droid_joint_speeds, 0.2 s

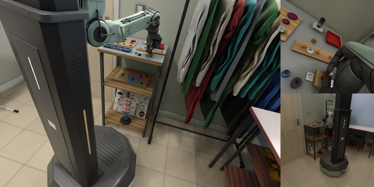R joints 11 -8 111 10 -67 -16, 515 -28 849, 0 0 -100, 100 9 0, 10, tips 23 35 129, 24 75 131, 8 53 78, -13 50 70. Torso joints 732. Base. Camera -347 -454 1209, 71 37 -60, 54 -83 13

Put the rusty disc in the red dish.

[0.00, 0.00, 0.05, 0.00, -0.05, 0.01, 1.00, 0.000, 0.000, 0.000, 0.000, 0.000, 0.000, 0.000, 0.003, -0.007, 0.000, 0.004, -0.012, 0.000, 0.000, 0.000, 0.00]
